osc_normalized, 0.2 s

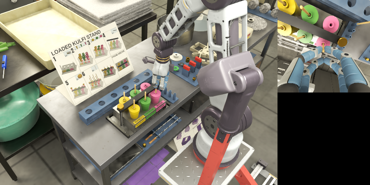R 594 -81 172, 0 0 -100, 40 -92 0, 3, tips 18 -10 146, 18 9 147, -18 6 146, -18 -7 146. Camera 36 609 992, 51 -50 -70, -70 -72 0

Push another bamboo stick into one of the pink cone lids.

[0.002, 0.001, -0.040, 0.000, 0.000, 0.000, 0.96, 0.000, 0.000, 0.000, 0.000, 0.000, 0.000, 0.000, 0.006, -0.002, 0.000, -0.006, -0.002]
